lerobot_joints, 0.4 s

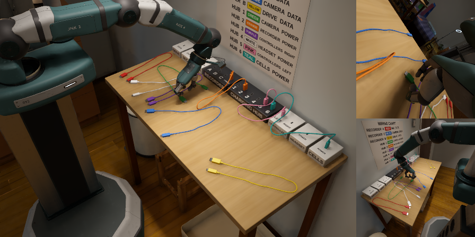R joints -82 84 43 91 163, 140 524 26, -18 -2 -98, 9 -100 0, 13, tips 17 27 106, 17 67 107, 6 43 74. Torso joints 699. Base. Camera 1039 -73 897, -62 39 -68, 56 82 -5
{"j1.pos": -81.8, "j2.pos": 84.2, "j3.pos": 43.2, "j4.pos": 91.0, "j5.pos": 163.1, "grip.pos": 13, "thumb_x.pos": 17.2, "thumb_y.pos": 27.2, "thumb_z.pos": 106.4, "index_x.pos": 17.4, "index_y.pos": 67.0, "index_z.pos": 107.4, "middle_x.pos": 6.3, "middle_y.pos": 43.3, "middle_z.pos": 73.9, "t1.pos": 698.6, "forward.pos": 0.0, "left.pos": 0.0, "turn_left.pos": 0.0}

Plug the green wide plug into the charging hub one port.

{"j1.pos": -82.0, "j2.pos": 82.9, "j3.pos": 48.7, "j4.pos": 86.2, "j5.pos": 166.8, "grip.pos": 14, "thumb_x.pos": 17.2, "thumb_y.pos": 27.1, "thumb_z.pos": 106.7, "index_x.pos": 17.4, "index_y.pos": 67.0, "index_z.pos": 107.3, "middle_x.pos": 6.3, "middle_y.pos": 43.6, "middle_z.pos": 73.9, "t1.pos": 698.6, "forward.pos": 0.2, "left.pos": 0.0, "turn_left.pos": 0.0}
